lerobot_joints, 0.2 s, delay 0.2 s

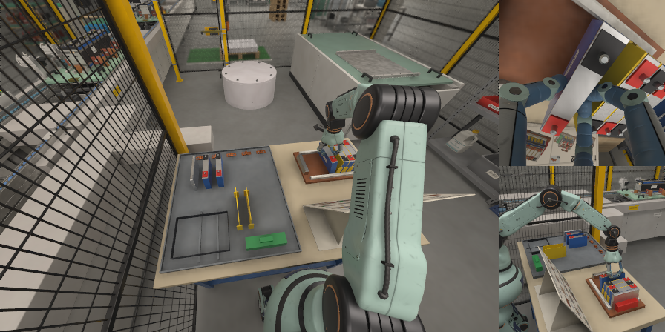R joints 21 45 77 -17 50 80, 566 -279 108, 0 -26 -97, 0 -97 26, 17, tips 0 -28 147, 7 9 142, -7 9 142. Torso joints 318. Base. Camera 45 199 705, 63 -9 -77, -14 -99 0
{"j1.pos": 20.6, "j2.pos": 45.2, "j3.pos": 76.6, "j4.pos": -16.6, "j5.pos": 49.8, "j6.pos": 79.8, "grip.pos": 12, "thumb_x.pos": 0.0, "thumb_y.pos": -27.8, "thumb_z.pos": 146.6, "index_x.pos": 6.7, "index_y.pos": 8.6, "index_z.pos": 141.7, "middle_x.pos": -7.4, "middle_y.pos": 8.6, "middle_z.pos": 141.8, "t1.pos": 318.5, "forward.pos": 0.0, "left.pos": 0.0, "turn_left.pos": 0.0}

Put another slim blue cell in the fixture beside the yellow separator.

{"j1.pos": 21.4, "j2.pos": 45.9, "j3.pos": 75.6, "j4.pos": -16.4, "j5.pos": 49.8, "j6.pos": 78.8, "grip.pos": 2, "thumb_x.pos": 0.0, "thumb_y.pos": 10.2, "thumb_z.pos": 123.6, "index_x.pos": 5.6, "index_y.pos": -15.4, "index_z.pos": 132.7, "middle_x.pos": -4.3, "middle_y.pos": -15.4, "middle_z.pos": 131.8, "t1.pos": 318.7, "forward.pos": -0.1, "left.pos": 0.0, "turn_left.pos": 0.0}
